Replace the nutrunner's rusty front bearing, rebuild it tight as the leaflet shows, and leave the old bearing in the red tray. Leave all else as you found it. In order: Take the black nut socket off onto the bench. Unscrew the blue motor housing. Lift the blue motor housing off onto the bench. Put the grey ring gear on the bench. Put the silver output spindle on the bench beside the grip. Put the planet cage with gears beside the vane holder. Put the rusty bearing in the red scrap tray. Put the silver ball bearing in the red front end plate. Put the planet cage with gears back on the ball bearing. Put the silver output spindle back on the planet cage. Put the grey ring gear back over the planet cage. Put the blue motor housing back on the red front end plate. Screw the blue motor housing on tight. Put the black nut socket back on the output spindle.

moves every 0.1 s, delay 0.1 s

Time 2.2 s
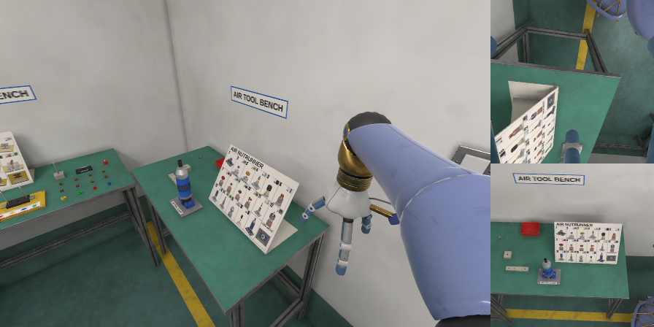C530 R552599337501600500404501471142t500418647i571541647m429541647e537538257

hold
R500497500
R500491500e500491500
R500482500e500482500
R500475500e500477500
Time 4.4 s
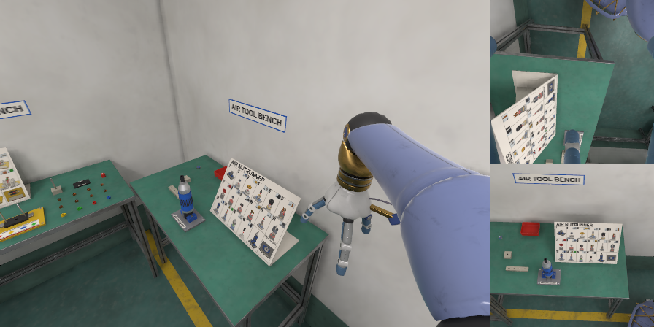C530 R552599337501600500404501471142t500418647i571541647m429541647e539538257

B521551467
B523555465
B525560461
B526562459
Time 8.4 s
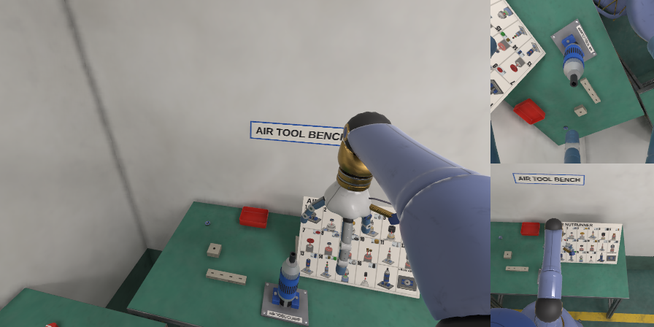C530 R552599337501600500404501471142t500418647i571541647m429541647e541538256

B548550488
B545547489
B543544489
B540540490
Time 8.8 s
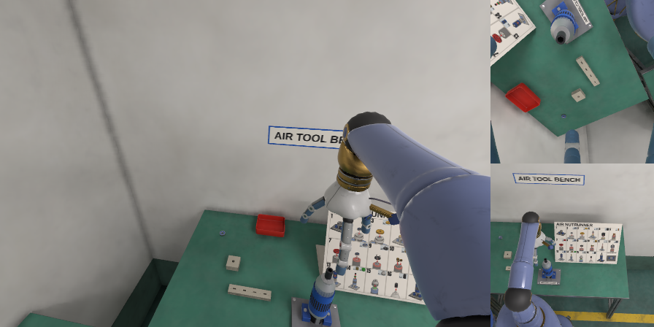C530 R552599337501600500404501471142t500418647i571541647m429541647e540538256

B534535491
B531532492
B526527493
B521523495
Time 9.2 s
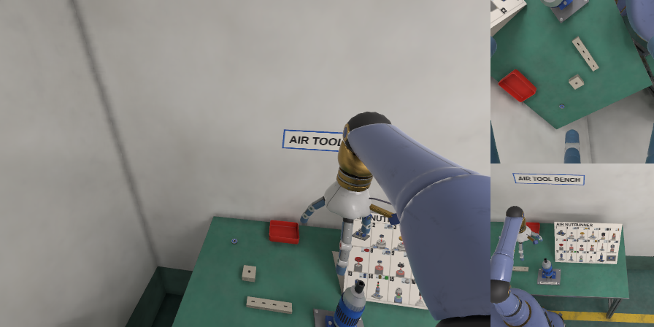C530 R552599337501600500404501471142t500418647i571541647m429541647e539538257

B516517496
B511511497
B506506498
hold
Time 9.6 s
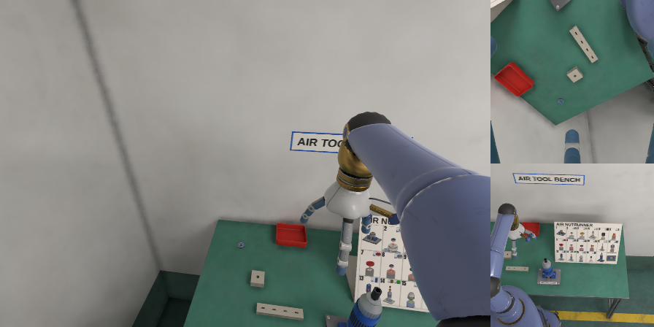C530 R552599337501600500404501471142t500418647i571541647m429541647e538538257

hold
hold
hold
hold
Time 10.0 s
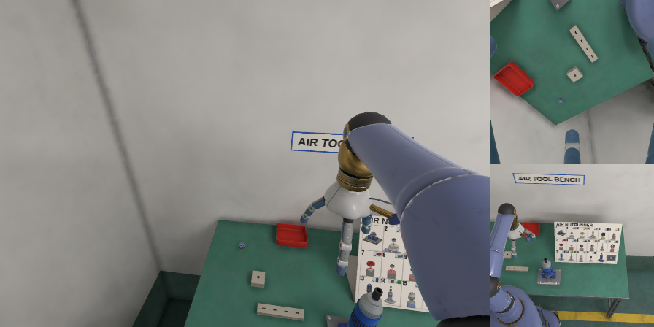C530 R552599337501600500404501471142t500418647i571541647m429541647e537538257

R502501499500501500500
R510506498500508500500t500506500i495497500m505497500
R519513496500516500500t500512500i490494500m510494500
R528520493500520500500t500511500i490494500m510494500
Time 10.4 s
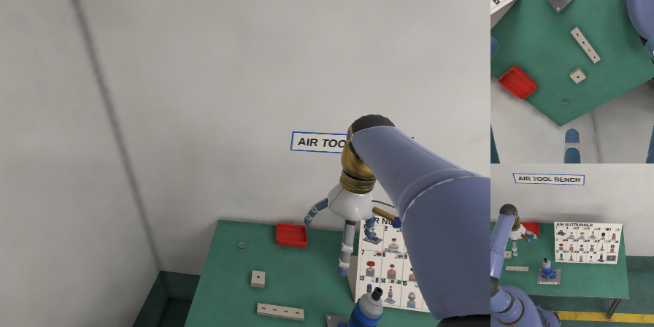C530 R554601337501600500402501479140t500422647i568539647m432539647e537538257

R534524491500520500500t500509499i491495499m509495499
R537526488500520500500t500506500i491495500m509495500
R536527487500520499500t500505500i490495500m510495500
R534527488500520499500t500506500i490494500m510494500
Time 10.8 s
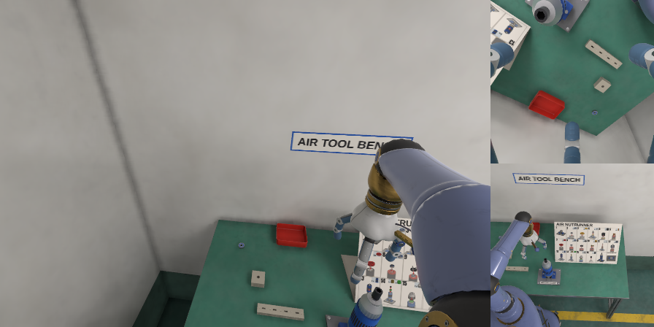C530 R568611333500600500400500508113t500434647i555532647m445532647e536538259

R532525490500520499500t500507500i490494500m510494500
R527521493500520499500t500508500i490494500m510494500
R521515495500518499500t500508500i490494500m510494500
R512508497500512499500t500508500i490494500m510494500
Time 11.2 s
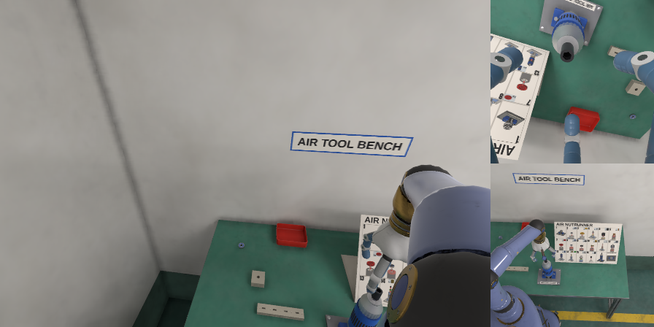C530 R580621329500600499407500536089t500442647i543525647m457525647e535538265

R505503499t500508500i490494500m510494500
Rt500509500i489494500m511494500
Rt500510500i489494500m511494500
Rt500512500i490494500m511494500
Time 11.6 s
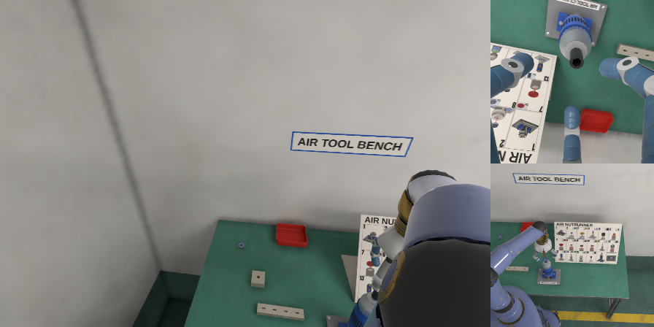C530 R583622328500600499410501543067t500451647i533519647m467519647e534538267

Rt500512500i495497500m505497500
Rt500512500i496498500m504498500
R500501500500501500500t500509500i499499500
R499510499500508500500t500508497i487493495m513493495
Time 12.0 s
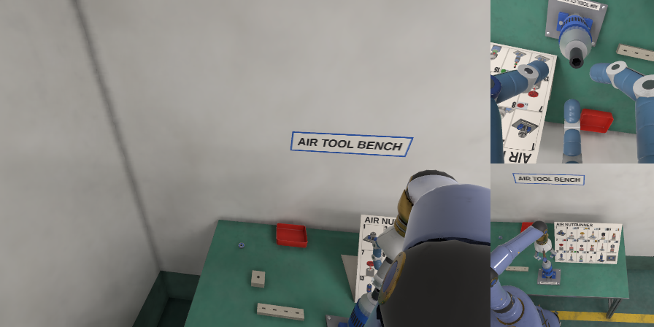C530 R583622328501600499410501543042t500468647i524514647m476514647e534538267

R497520499500516500500t500502500i499499500m501499500
R497526499500520500500t500504499i496498498m504498498
R498527500501520500500t500511497i489494495m510494495
R499523500501520500500t500502501i503502501m496502501
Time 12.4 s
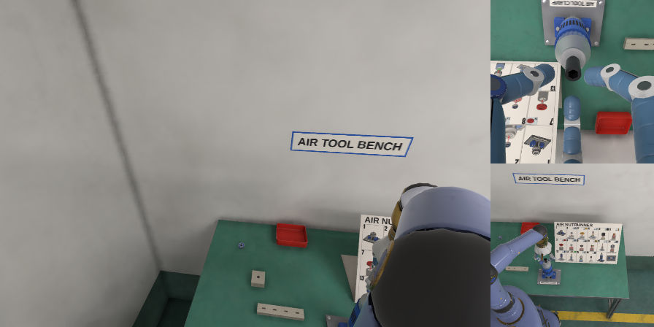C530 R582631328500600499421501561030t500474646i518511645m482511645e534538269

R500516500500519500500
R500508500500512500500i510506504
Ri505503502
Rt500499500
